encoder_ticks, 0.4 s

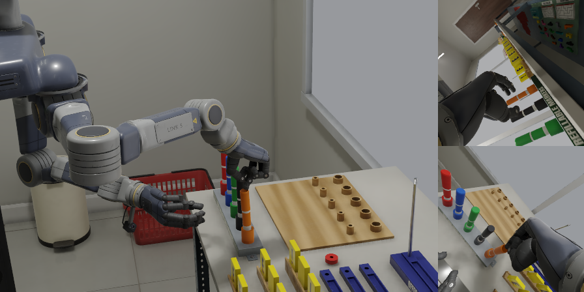R joints 88 93 -94 111 79 -50 22, 453 -348 160, 1 0 -100, 99 11 1, 0, tips 21 44 80, 18 42 122, 6 44 74, -10 40 66, -22 39 60. L joints -88 9 24 84 -60 -7 -31, 360 -265 76, 93 -35 -5, 35 94 0, 33, tips 15 -23 124, 24 -70 125, 6 -71 125, -10 -40 66, -21 -39 59. Torso joints 600. Base. Camera -191 -1640 905, 37 83 -41, 91 -42 -4
3048,3108,983,3309,2942,1483,2294,0,21,44,80,18,42,122,6,44,74,-10,40,66,-22,39,60,1048,2150,2327,2998,1362,1967,1690,33,15,-23,124,24,-70,125,6,-71,125,-10,-40,66,-21,-39,59,600,0,0,2048

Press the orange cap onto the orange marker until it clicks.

3045,3094,964,3305,2923,1489,2296,0,22,45,81,17,49,125,6,44,74,-10,40,66,-22,39,60,1054,2153,2322,2995,1371,1967,1681,33,15,-23,124,24,-71,125,6,-71,125,-10,-40,66,-21,-39,60,599,0,0,2048
